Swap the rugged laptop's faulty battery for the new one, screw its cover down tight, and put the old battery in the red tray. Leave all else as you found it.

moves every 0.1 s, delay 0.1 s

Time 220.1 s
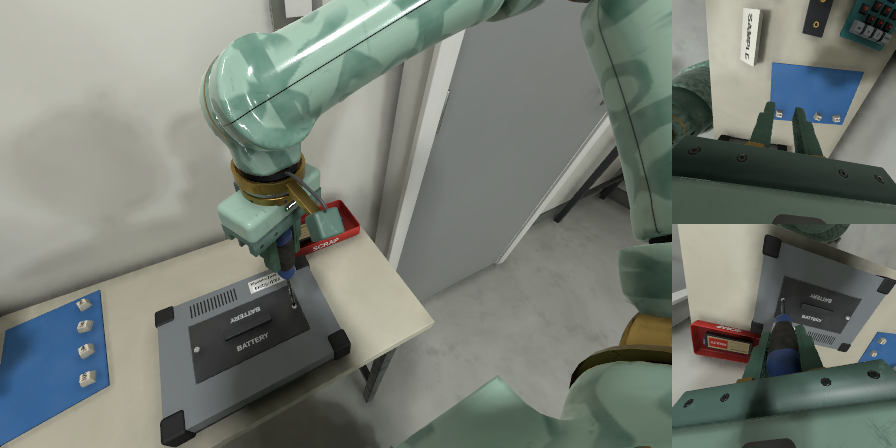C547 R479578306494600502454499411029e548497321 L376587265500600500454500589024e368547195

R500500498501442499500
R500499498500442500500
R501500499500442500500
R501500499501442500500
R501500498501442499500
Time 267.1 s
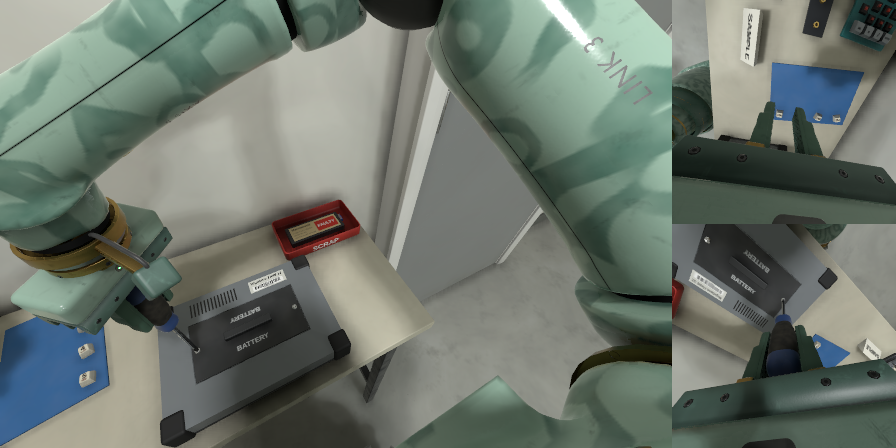C547 R442580287494600503471500404029e510498306 L376587265500600500454500589024e368547195

R501504500499557500500e493502496
R501503500499551500500e495507502
R501500499499520500500e500512510
R501496499499485500500
R501495499499461499500
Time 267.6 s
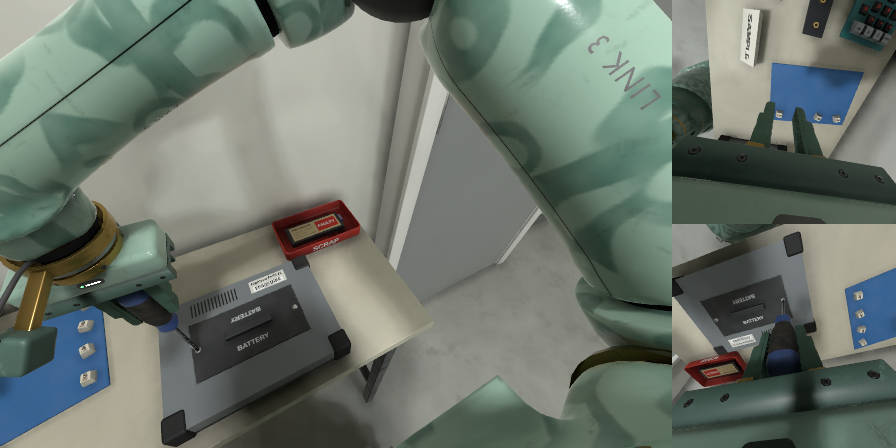C547 R442580287497600507410500457029e508498305 L376587265500600500454500589024e368547195

R500498498500448499500
R499500499500443500500
R499500499500442499500
R500500499501442499500
R500499498501442500500
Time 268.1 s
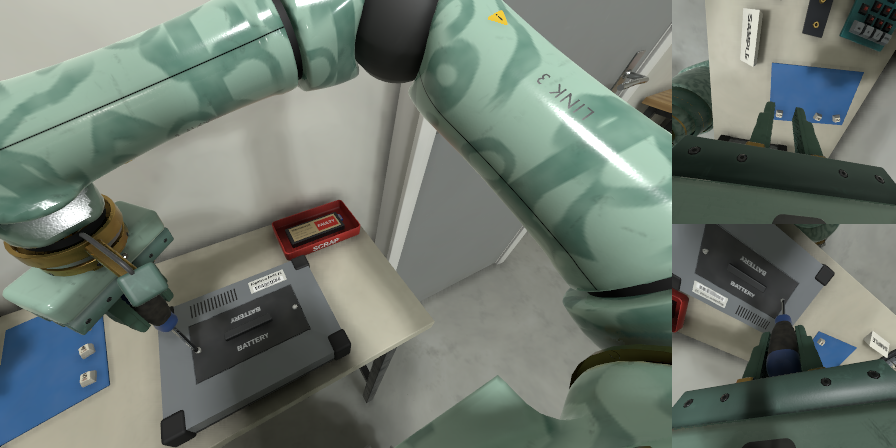C547 R442579286494600501482500402029e510511315 L376587265500600500454500589024e368547195

R501499498501442500500
R501500498500442499500
R501500499500442499500
R501500499501441500500
R501500499501441500500
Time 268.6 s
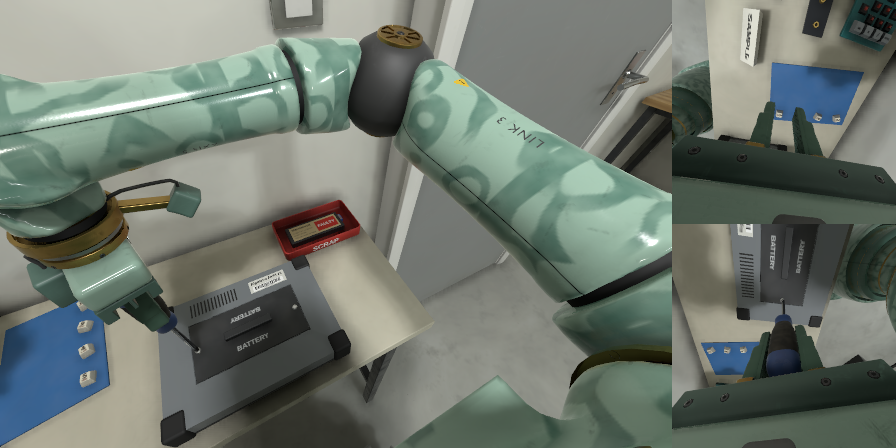C547 R442579286496600495580500440029e510526319 L376587265500600500454500589024e368547195

R502500499501442499500
R502500499500442499500
R501500500500442500500
R501500500501442500500
R502500500501442499500
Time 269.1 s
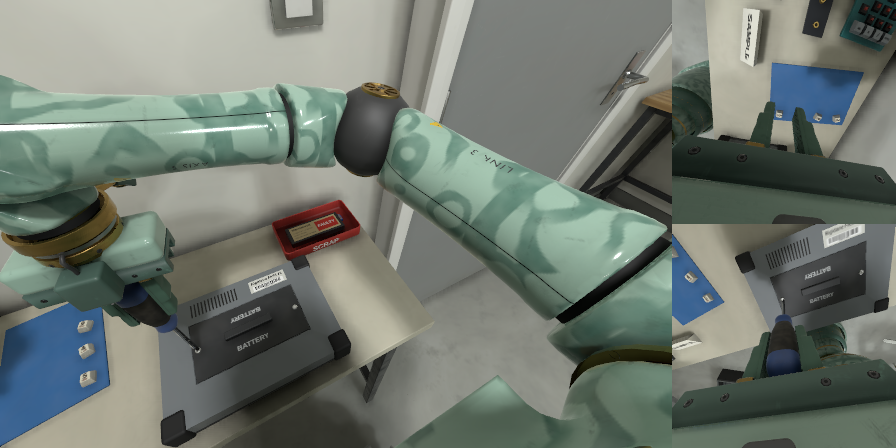C547 R443579286502600495588500547029e506537318 L376587265500600500454500589024e368547195

R501499501500442499500
R500499501500442500500e496504497
R501500501501442500500e498495499
R501500501501446500500e500495500
R500500500500467500500
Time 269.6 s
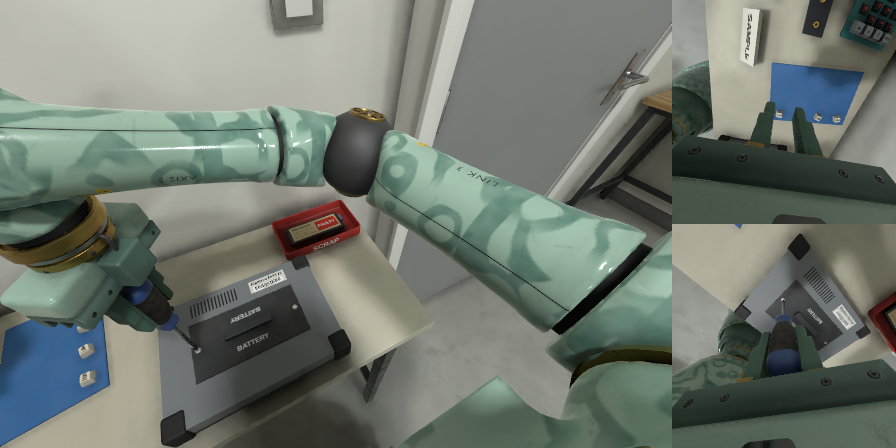C547 R443579286505600501497499600029e504541316 L376587265500600500454500589024e368547195

R500502499500489500500
R501504499
R501505500500500500500
hold
R500504500
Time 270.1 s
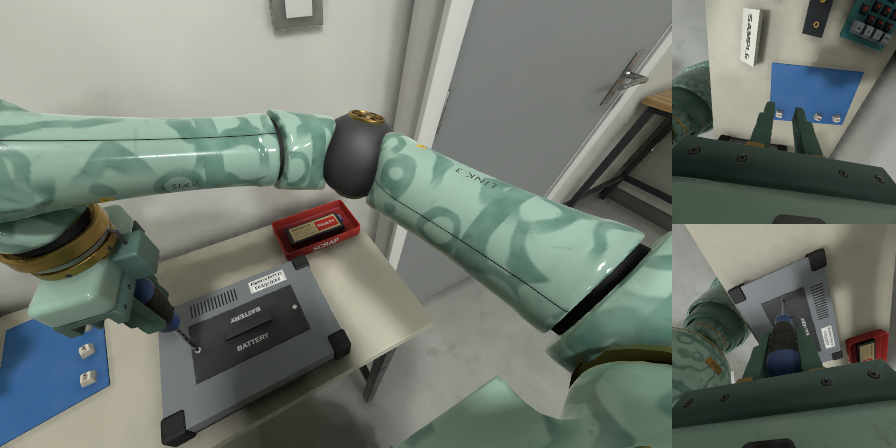C547 R443580287505600503467499594029e504542316 L376587265500600500454500589024e368547195

hold
hold
R501504500499524500500
R501503499499548500500
R501503499499556500500
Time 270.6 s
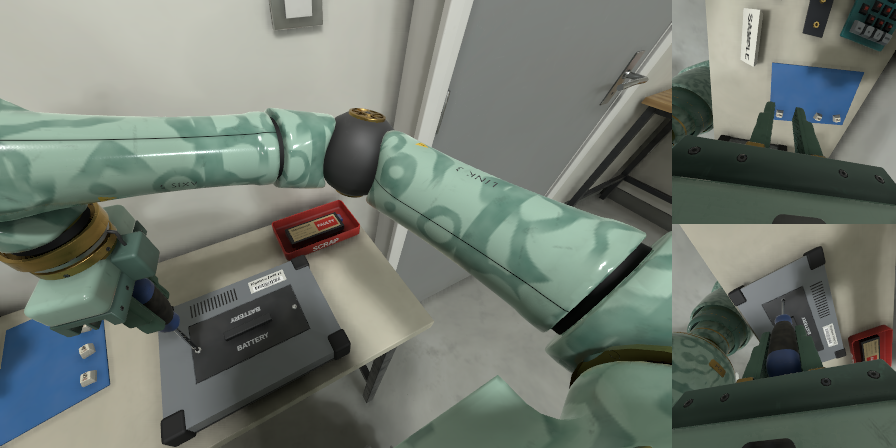C547 R443580287505600502481499598029e504541316 L376587265500600500454500589024e368547195

R500503499500557500500
R500503499500557499500
R500503500499557499500
R500503500499557500500e506483502
R500503499500557500500
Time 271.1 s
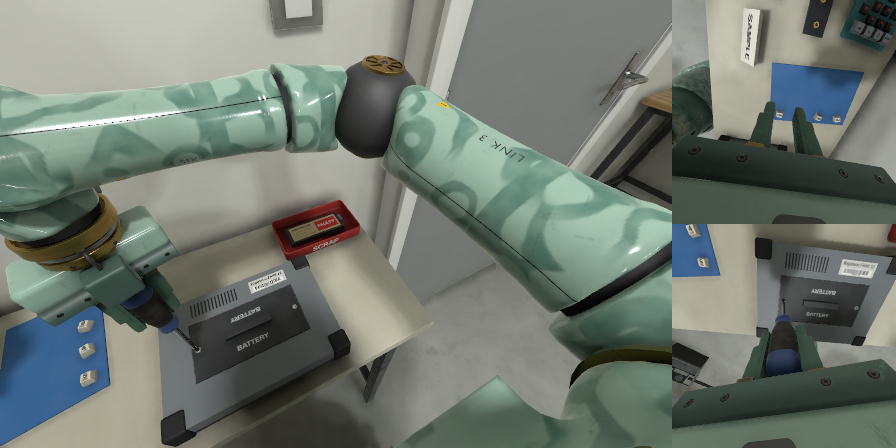C547 R443580286502600496576501565029e507529318 L376587265500600500454500589024e368547195

R500503500500557499500
R500503500499557499500
R500504500499557499500
R500504500499555499500
R501504500500543499500
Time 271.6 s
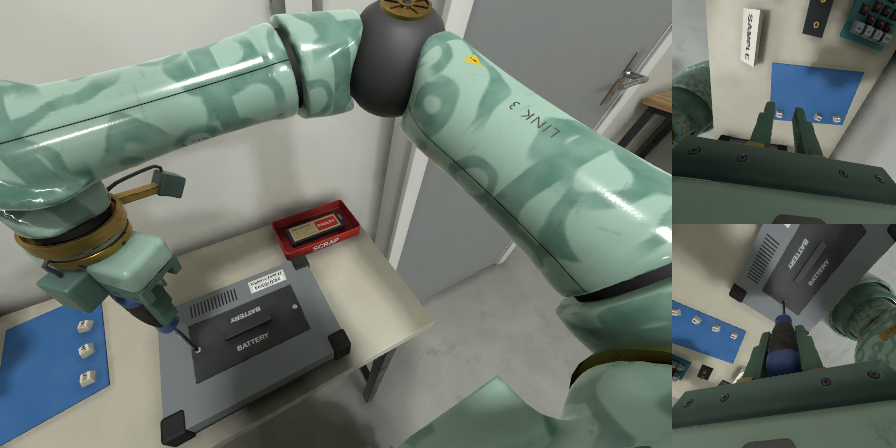C547 R442580286496600495594502465029e510518317 L376587265500600500454500589024e367547195

R500500500500482500500
hold
hold
hold
hold
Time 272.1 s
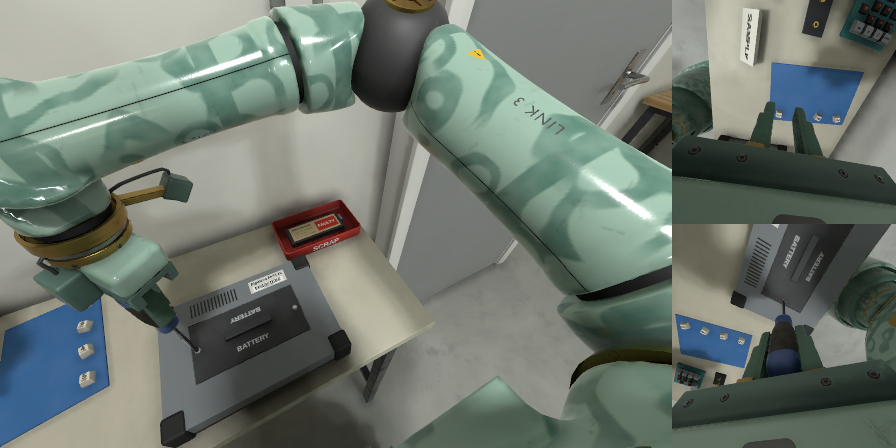C547 R442580286497600494592501461029e511518317 L376587265500600500454500589024e368547195

R499501500500510500500
R498503500500519499500
R499503499501519499500
R500503499501515500500
R500503500500510500500
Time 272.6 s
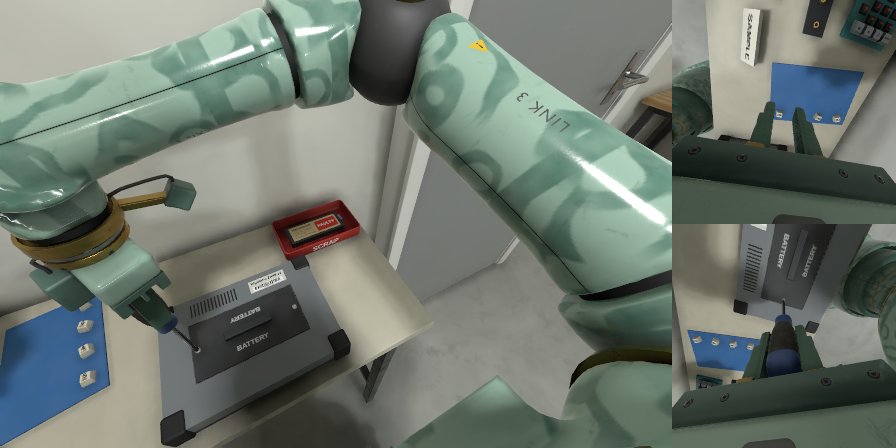C547 R442580286497600496583501444029e510515316 L376587265500600500454500589024e367547195

hold
hold
R500501500500494500500 L504503507505504501532
R501499500500487500500 L509507517511509503500
R501494500500489500500 L515510528519517506500
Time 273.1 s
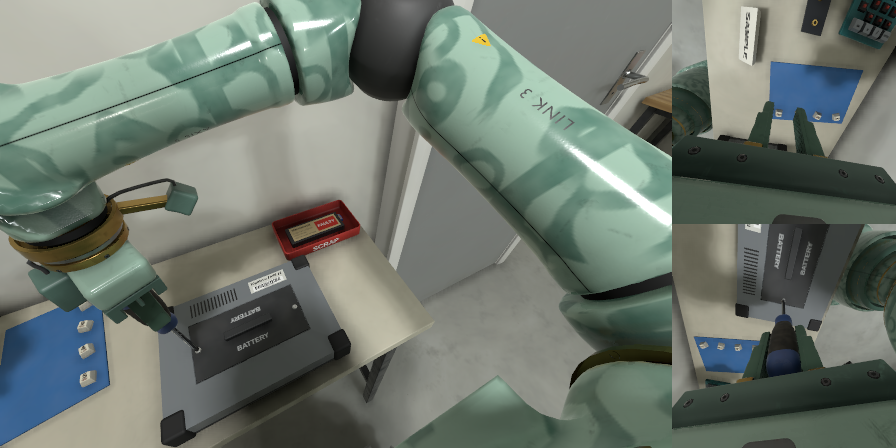C547 R442580286497600496581501441029e510514316 L377587266500600503456497590042e368548195

R501488500500494500500 L519510537526524509500
R501485500 L522507541530529512500
R501486501500502500500 L524502541531532516500
R502487505500512501500 L526496537531533519500
R505487509500521501500 L528492532531533520500
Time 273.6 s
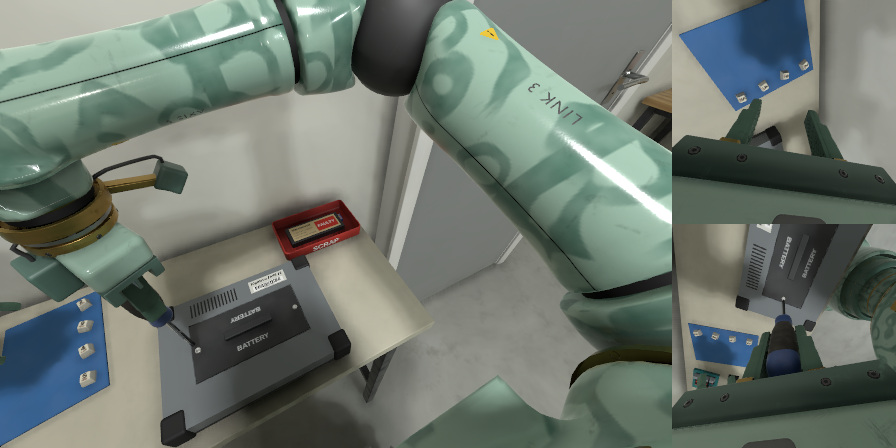C547 R442575286497600496586501450029e511513316 L387592286494587549505451587056e370557191

R507491513499531500500 L532489526531533522500
R508496518500539500500e514480498 L535486521530533523500
R508498519500541501500e512479496 L538485515530532523500
R509497519500542501500 L541485510530532524500
R510497519500542500500 L544484504531531524500
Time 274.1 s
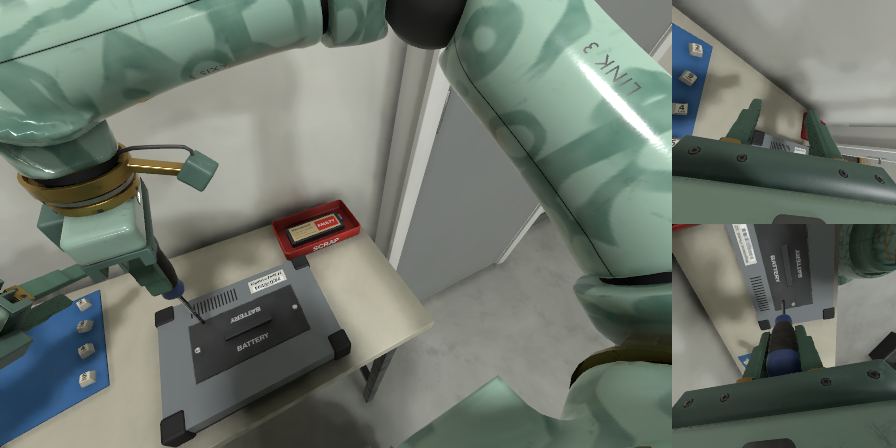C547 R445571294494600499542501409029e517503315 L405586300510548587570434528056e373564185

R510498520500542500500 L546485499531531523500
R508498519500540501500 L548487492531531522500
R508498517500537501500 L548488488531530520500
R507499512499528500500 L545491489527526517500
R504499508500518500500 L541495495521520513500
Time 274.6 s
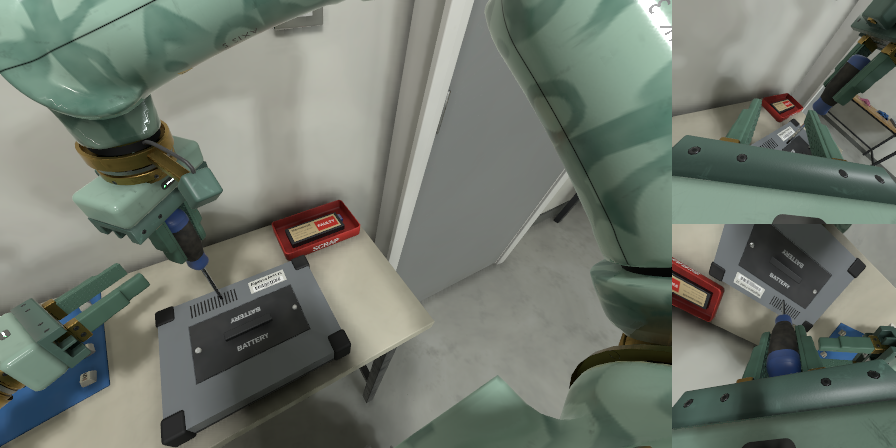C547 R450570305494600503465501406029e522494312 L431579299552509585584477451056e372563188

R502499504500509500500 L535497507513512508500
L530498518506506503500
L525499521
L520500519
L512499513
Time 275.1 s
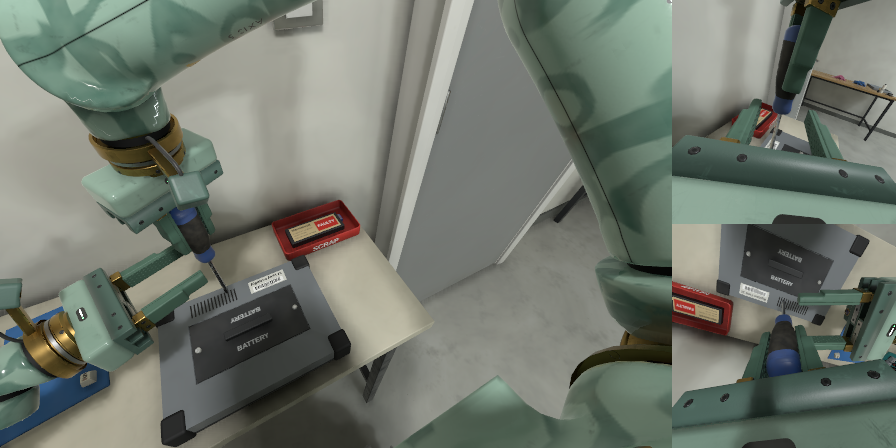C547 R451570307495600504450501413029e523493311 L449577304568499573573500432056e373568204

L507499507
L503500502500500501500
L501500500
hold
hold
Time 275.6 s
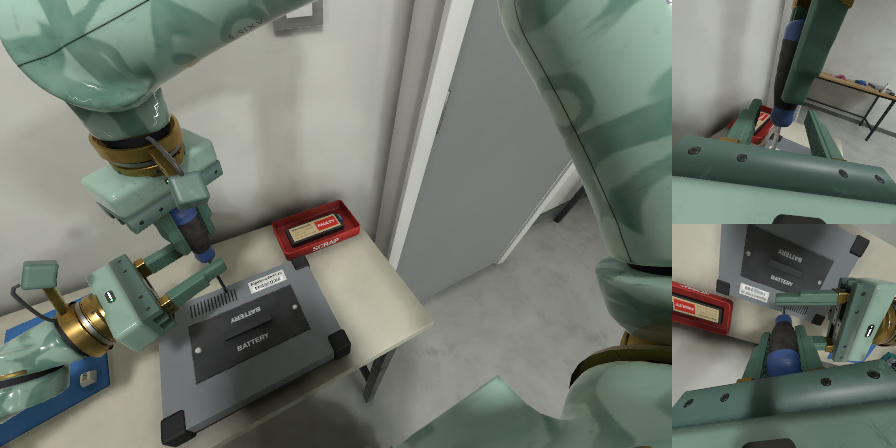C547 R451570307495600504450501413029e523493311 L452577309568500573573500432056e374570210

L500499500500500500460
L500499500500500500460
L500500499500500500460
L501500499500500500473
hold
L501499499
hold
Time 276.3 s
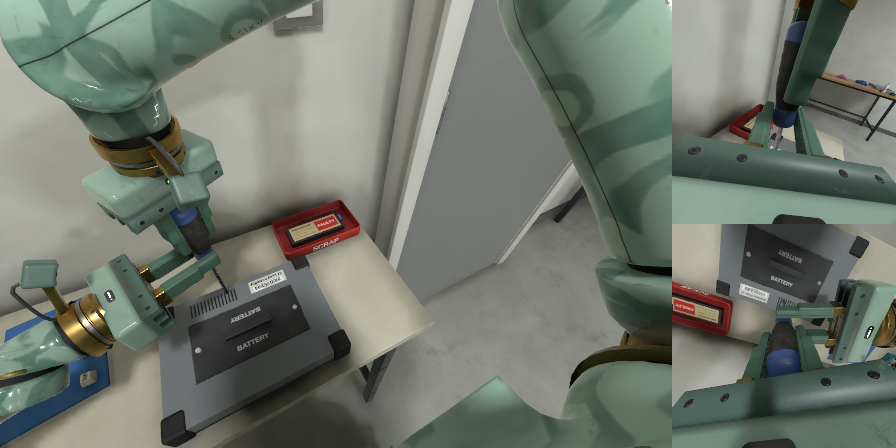C547 R451570307495600503450500413029e523493311 L452577309568500574574500432027e374570210

hold
R500499500501501501531
hold
hold
R500500500500500500500
R501495500
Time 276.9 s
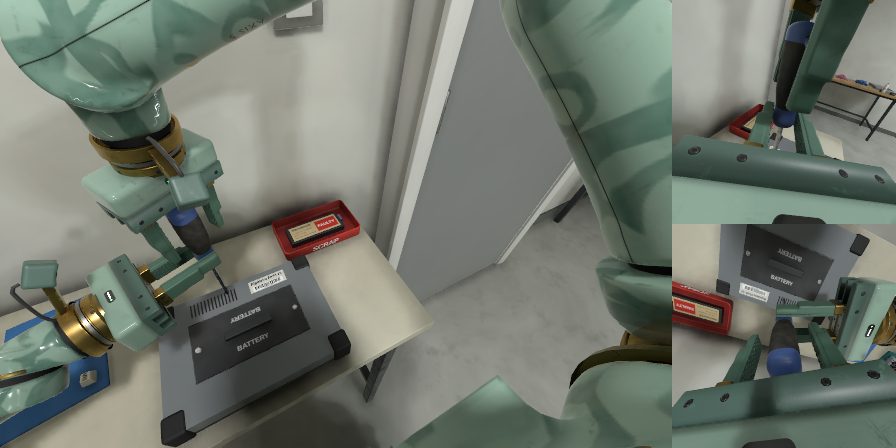C547 R451570307494600504450501414060e523493311 L452577309568500574574500432027e374570210

R501486499
R502473499e507495499
R505460501e512494500
R515459507 L500500500499500499500
R529467513 L500500500498499498500
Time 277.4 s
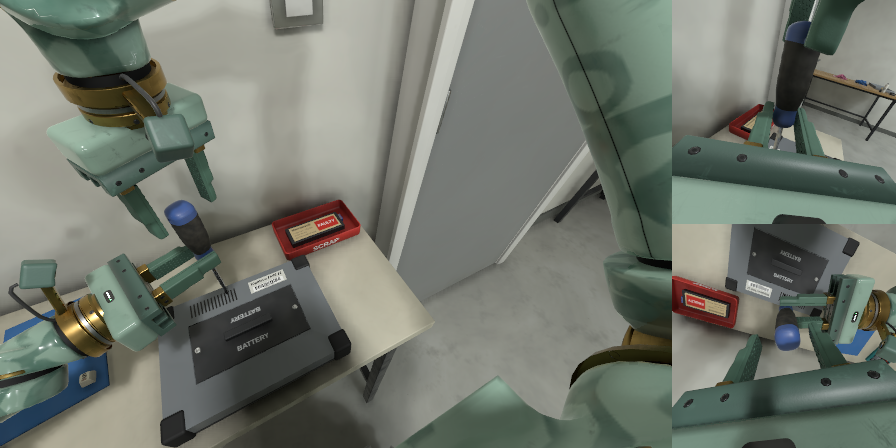C547 R453556308494600504450501414060e527490310 L452577308568500574574500432027e374570210

R541478519 L499502502493495496500
R549488523 L497504505485490492500
R546495522 L494507507477485486500
R534498516 L492511508470480481500
R519499508 L491513508467477479500
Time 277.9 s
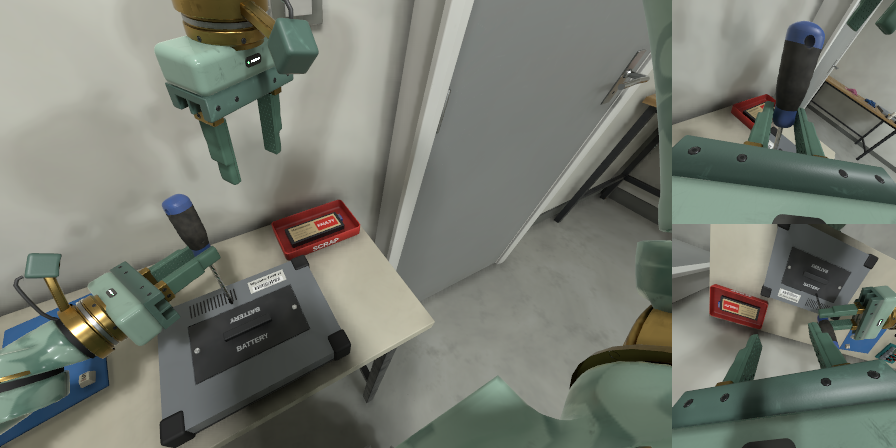C547 R475547319494600504450500414060e549487314 L450580311554512583582470451027e376575208

R508500503 L490513507466475478500
L490514507466474478500e520521521
R500500500 L490514506467474478500
L491515505467472478500
L491515505467471480500
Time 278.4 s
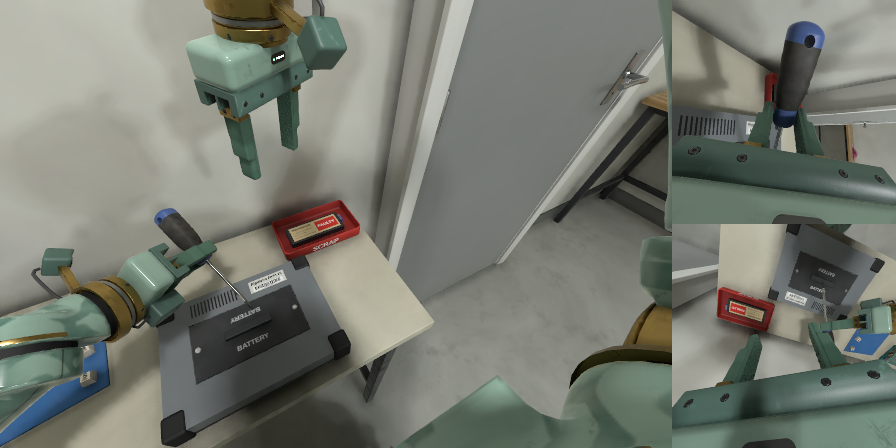C547 R478548321495600504450501414060e553488315 L444588315525549583564427524027e386587217

L491514505467471482500
L492514504467470483500
L491514503466469486500
L490515502466468489500
L490515502467468493500
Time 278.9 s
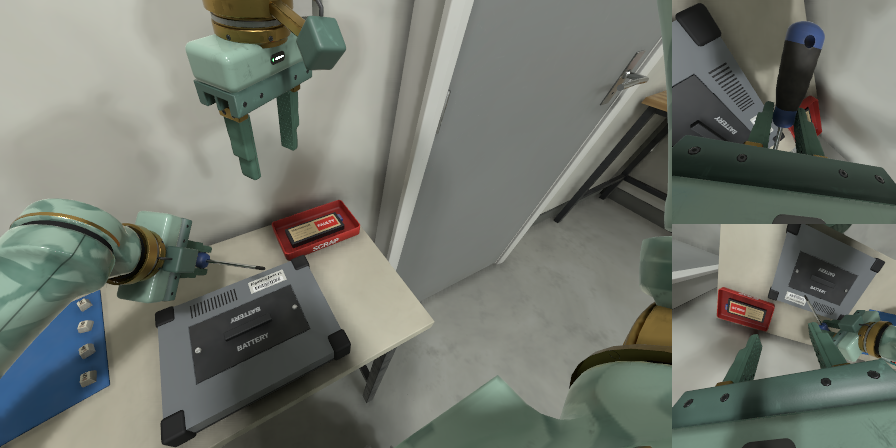C547 R478548321495600504450501414060e553488315 L439597317507587549506451587027e393581239

L489515502468468497500
L489516505473471501500
L489520508479478503500
L490526511487486503500
L491531514494493502500
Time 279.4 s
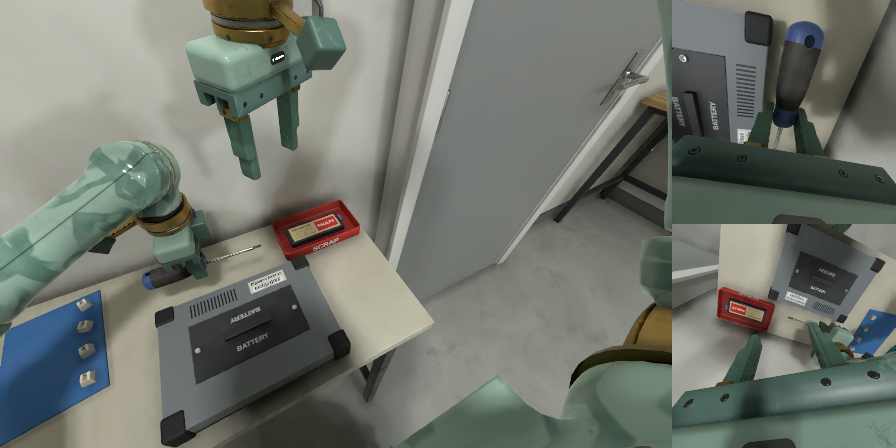C547 R478548321495600504450501414060e553488315 L433607320496600501458498591027e399565257

L494532512498497501500
L497529507
L498524503
L498519501
L499512500
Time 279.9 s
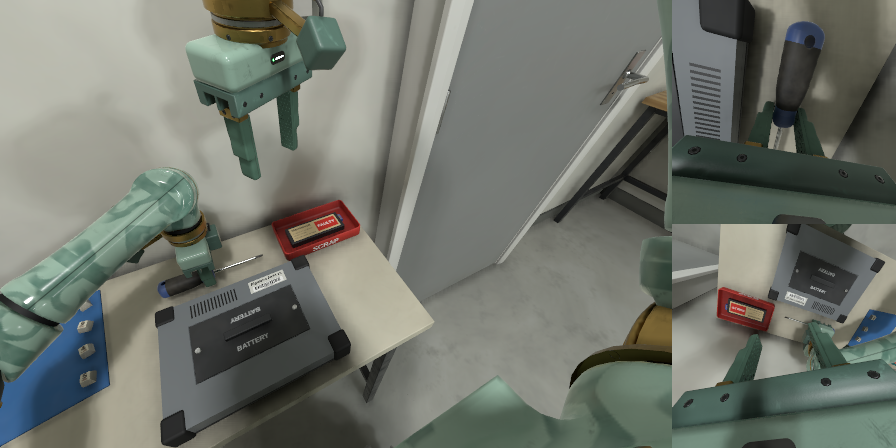C547 R478548321495600504450501414060e553488315 L431623324495600496454501589027e407571260

L500506499501500500500
L500502499
L500501499
hold
hold
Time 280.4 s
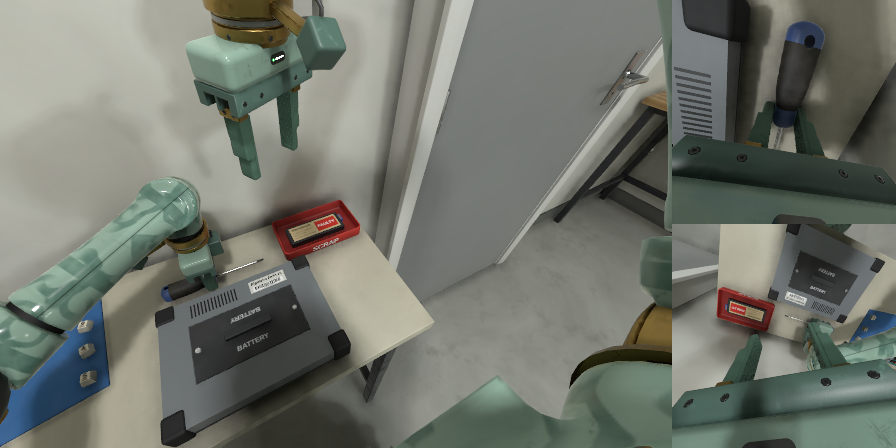C547 R478548321495600504450501414060e553488315 L431626324495600497454500589027e407573259

L500499500500500500510
hold
hold
hold
L501499499
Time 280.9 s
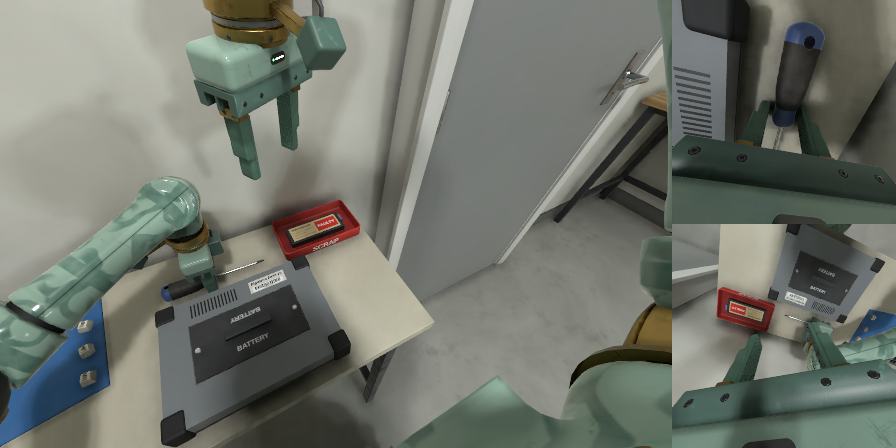C547 R478548321495600504450501414060e553488315 L430626324495600497454500589037e407573259

L501494499
L501488499
L501480499
L503472497
L505465491
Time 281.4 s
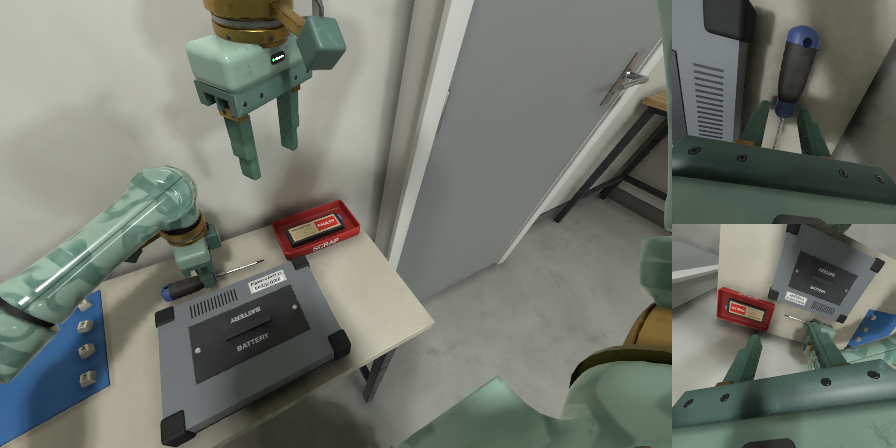C547 R478548321495600504450501414060e553488315 L431619324495600498454500589037e406570260

L507460485
L508459479
L509461477
L508470481e489479499
L505480487
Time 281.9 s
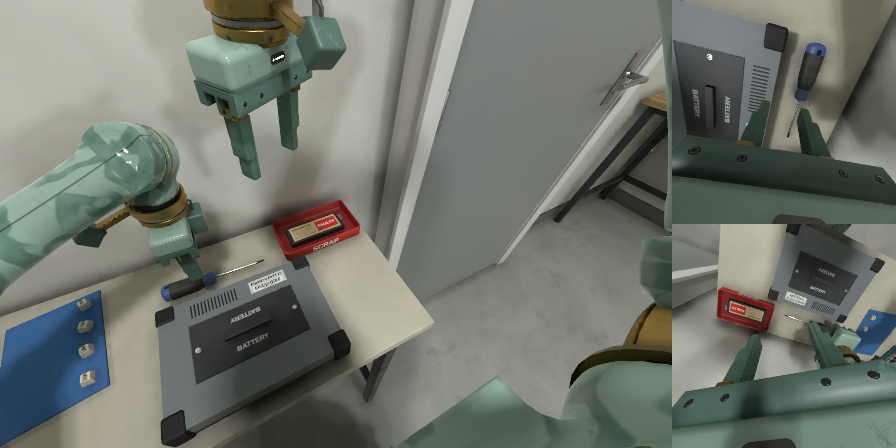C547 R478548321495600504450501414060e553488315 L435598315495600499454499589037e398557259

L503490494
L501497498499500500500
hold
hold
hold
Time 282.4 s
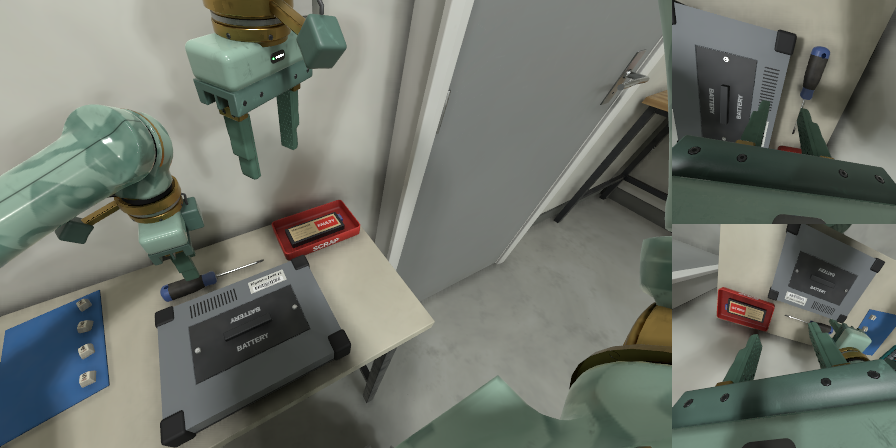C547 R478547321495600504450501414060e553488315 L436595313495600498454500589037e396553259

hold
hold
hold
hold
hold
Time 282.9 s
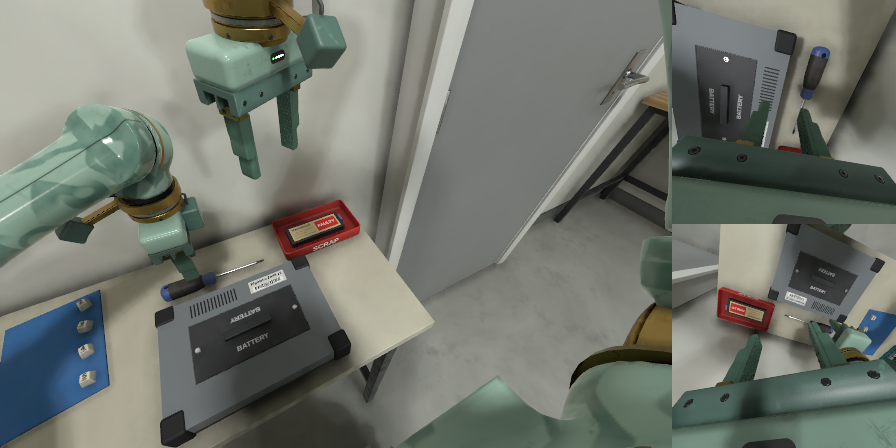C547 R478547321495600504450501414060e553488315 L436595313495600498454500589037e396553259

done
